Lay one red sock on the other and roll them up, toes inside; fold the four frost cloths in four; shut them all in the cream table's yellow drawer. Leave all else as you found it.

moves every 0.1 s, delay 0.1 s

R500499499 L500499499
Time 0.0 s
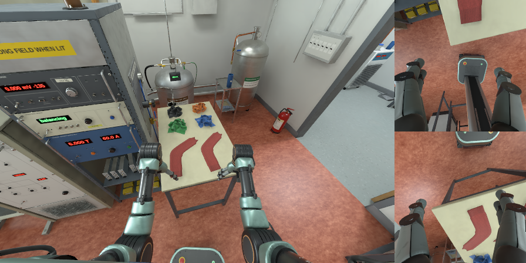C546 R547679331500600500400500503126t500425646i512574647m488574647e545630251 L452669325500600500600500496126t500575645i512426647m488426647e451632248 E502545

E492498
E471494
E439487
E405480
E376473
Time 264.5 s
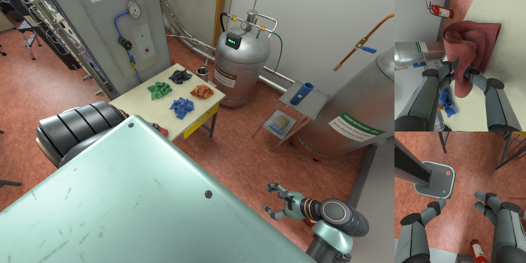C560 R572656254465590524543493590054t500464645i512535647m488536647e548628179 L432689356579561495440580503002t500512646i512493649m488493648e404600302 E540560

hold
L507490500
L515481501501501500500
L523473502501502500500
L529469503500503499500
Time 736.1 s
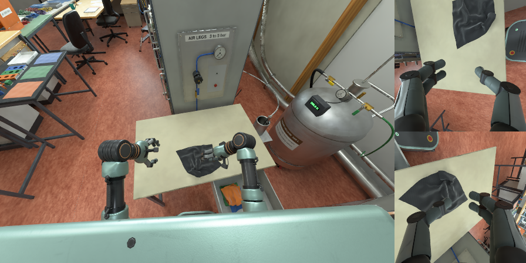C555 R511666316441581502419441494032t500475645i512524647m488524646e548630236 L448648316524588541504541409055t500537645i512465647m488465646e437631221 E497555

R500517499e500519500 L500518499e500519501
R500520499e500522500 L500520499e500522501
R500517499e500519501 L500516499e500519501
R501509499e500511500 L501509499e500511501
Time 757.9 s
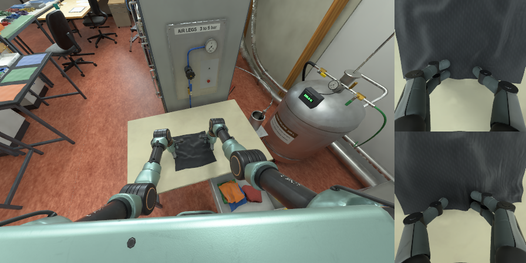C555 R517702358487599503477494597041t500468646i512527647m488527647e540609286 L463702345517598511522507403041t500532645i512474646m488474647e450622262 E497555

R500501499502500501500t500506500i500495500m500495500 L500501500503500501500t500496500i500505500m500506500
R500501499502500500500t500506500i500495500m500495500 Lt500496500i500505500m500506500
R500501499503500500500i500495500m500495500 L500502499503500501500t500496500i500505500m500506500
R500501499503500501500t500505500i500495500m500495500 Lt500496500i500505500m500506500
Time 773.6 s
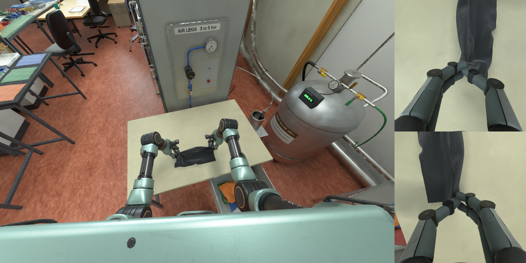C555 R521685349473596511479483596000t500492645i512500647m488501647e545624263 L467685337537590522521515403000t500511645i512505644m488500647e448629244 E497555

R506470480502499505500t500522487i500482490m500482490 L505470480505502493500t500480490i500510494m500516491
R505470481502499505500t500523486i500481489 L505469481505502493500t500483491i500508495m500514492
R505469482502499504500 L504469483504501493500t500481490i500510494m500516491
R505470484501499503500 L503470484503501494500t500479488i500511493m500518490
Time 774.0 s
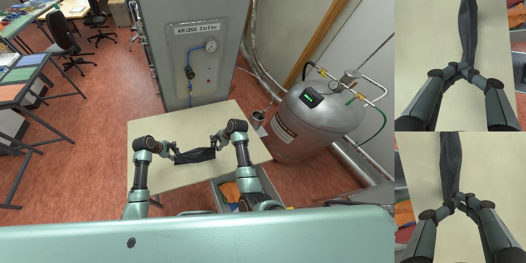C555 R523673341466593514480478595000t500492645i512500647m488501646e547628254 L469673329546584528520520404000t500511645i512506644m488500646e447630234 E497555

R504475488500500503500 L503475488502501496500t500484492i500507496m500514493
R502482491500500502500t500523487 L503482491501501497500t500490496i500503499m500509496
R501490495t500518490i500485492m500486492 L502490496
Rt500512494i500490495m500490495 L500496498
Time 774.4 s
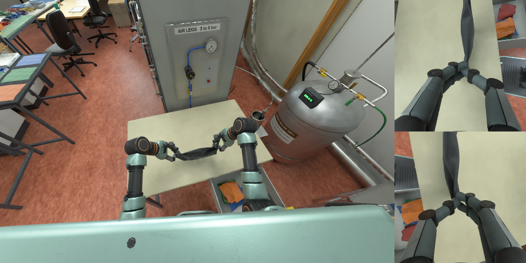C555 R525663336462591515480476595000t500492645i512500647m488501646e550629250 L470662325552580530520523405000t500511645i512505644m488500646e446631229 E497555

Rt500511495i500491496m500491496
hold
Lt500490495
hold
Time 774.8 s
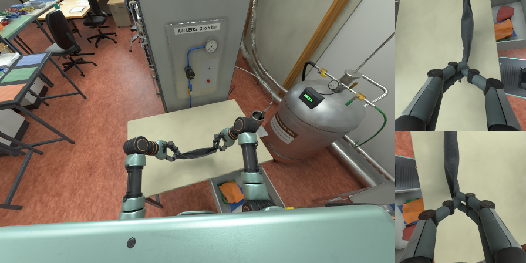C555 R525662335462591515480476595000t500492645i512500647m488501647e550629250 L470662324552580530520522405000t500511645i512505645m488500647e446631229 E497555

hold
hold
hold
hold
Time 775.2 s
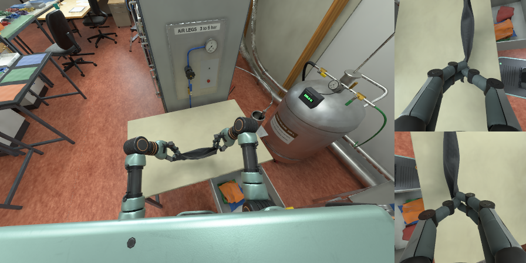C555 R525662336462591515480476595000t500492645i512500647m488501647e550629250 L470662324552580530520522405000t500511645i512505645m488500647e446631229 E497555

hold
hold
hold
hold
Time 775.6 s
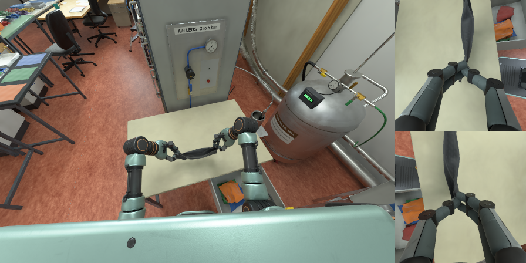C555 R525662336462591515480476595000t500492645i512500647m488501647e550629250 L470662324552580530520522405000t500511645i512505645m488500647e446631229 E497555

hold
hold
hold
hold
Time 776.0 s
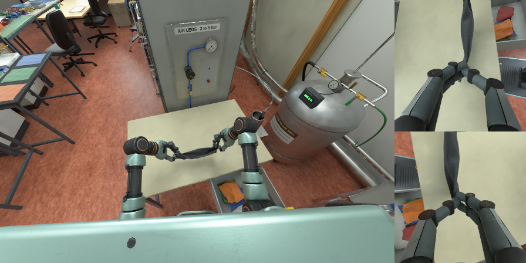C555 R525662336462591515480476595000t500492645i512500647m488501647e550629250 L470662324552580530520522405000t500511645i512505645m488500647e446631229 E497555

hold
hold
hold
hold
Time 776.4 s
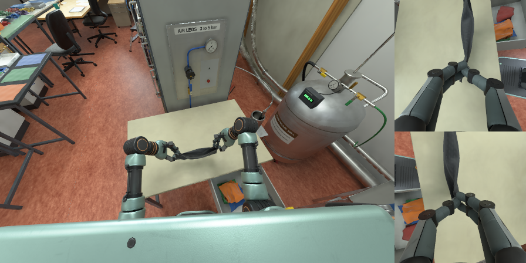C555 R525662336462591515480476595000t500492645i512500647m488501647e550629250 L470662324552580530520522405000t500511645i512505645m488500647e446631229 E497555

hold
hold
hold
hold
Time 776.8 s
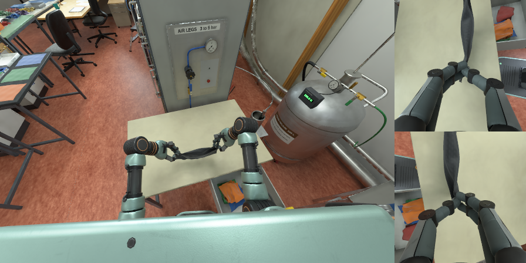C555 R525662336462591515480476595000t500492645i512500647m488501647e550629250 L470662324552580530520522405000t500511645i512505645m488500647e446631229 E497555

hold
R500500499 L500500499
R500505499e501505501 L500505499e500506500
R500510499e501511501 L500510499e500511501
R500510499e501512501 L500511499e500512501
R500504499e501506501 Le500507501
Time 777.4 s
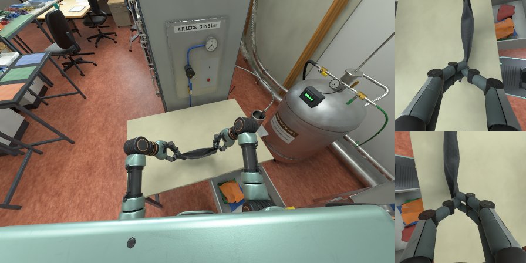C555 R525662336462591515480476595000t500492645i512500647m488501647e550628250 L470662324552580530520522405000t500511645i512505645m488500647e446630229 E497555

hold
hold
hold
hold
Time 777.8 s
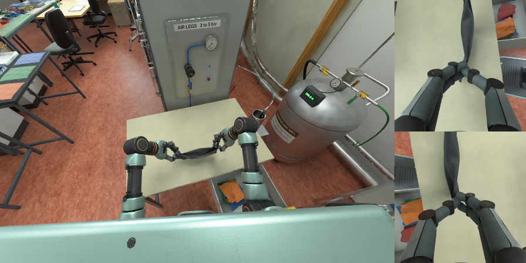C555 R525662335462591515480476595000t500492645i512500647m488501647e550629250 L470661324552580530520522405000t500511645i512505645m488500647e446631229 E497555

R499503504500500499500 L499503502500500501500
R497507509499500498500 L498508506500499503500
R495510515499500497500 L497511512499499505500
R494512518499501496500 L495513516498499506500
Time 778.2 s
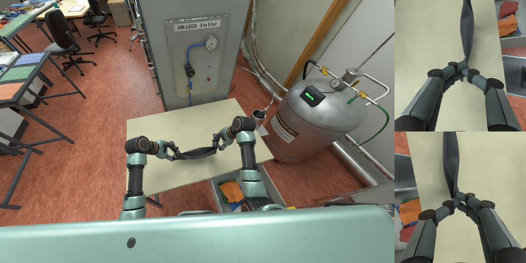C555 R524664338464592514479477595000t500492645i512500647m488501647e549629252 L470664326550581530520523405000t500511645i512505645m488500647e446631230 E497555

R493512520499501495500 L494513519497498506500
R493512520499501495500 L494512520496498506500
R493512519499501496500 L495512520497499506500
R494513519499501496500 L495513520497499505500
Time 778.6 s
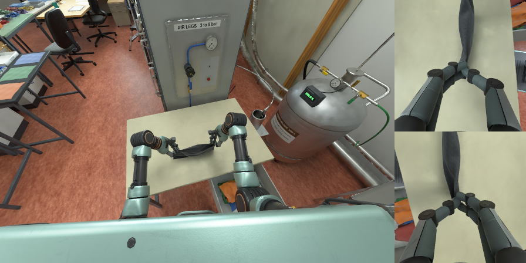C555 R521669346470594513479480596000t500492645i512500647m488501647e545626259 L468669334543586527520520404000t500511645i512505645m488500647e448630238 E497555

R495513518499501496500 L495513519498499505500
R495513517500501496500 L495512518498499505500
R496511514i500491495 L497510513
R497508510500500498500 L497508509499499502500
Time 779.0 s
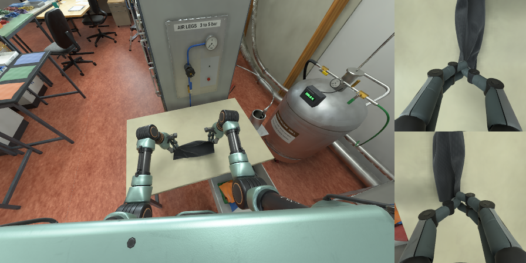C555 R519675354475596512479482596000t500492645i512500647m488501647e542622267 L465675342536590524520518404000t500511645i512505645m488500647e448628247 E497555

R499503504
L500500501
hold
hold
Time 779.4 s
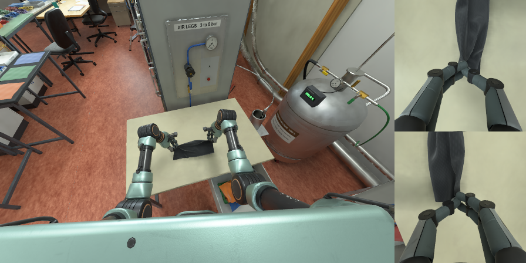C556 R519677356476596512479483596000t500492645i512500647m488501647e542621270 L465677343535591524521517404000t500511645i512505645m488500647e447627250 E497555

hold
hold
R501490497500500501500 L500489496501500499500
R502480493500500502500 L501479493501501497500
R504472487500500503500 L503473487501501495500
